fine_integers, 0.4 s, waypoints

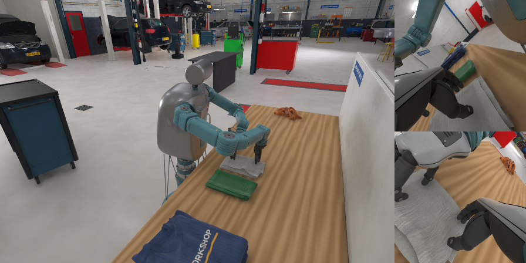R 491 -127 856, -4 -30 -95, 12 94 -31, 48, tips 15 15 124, 21 78 126, 4 78 125. L 351 -101 853, -4 -31 -95, 13 94 -31, 48, tips 15 -15 125, 21 -78 125, 4 -78 125. Base. Camera 433 -1282 1623, -23 86 -45, 97 24 -3
49078,-12665,85599,-2010,-30779,4833,4815,1492,1494,12425,2128,7801,12555,390,7818,12527,35141,-10125,85335,-2036,-30765,4858,4777,1520,-1531,12463,2129,-7811,12513,402,-7806,12522,0,0,0

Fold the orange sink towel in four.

49006,-13253,86230,-2020,-30944,3939,6959,1492,394,12425,2128,8901,12555,390,8918,12527,35403,-9091,88655,-325,-31136,3811,4755,1531,-1505,12464,2125,-7817,12510,406,-7810,12517,0,0,0
